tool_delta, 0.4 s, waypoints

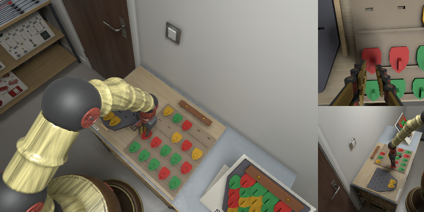R -52 968 345, -9 99 -9, 76 0 -65, 20. Base. Camera 1042, 2 89 46, 100 -2 0

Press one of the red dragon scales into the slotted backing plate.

R501501508499500500500 B500500500
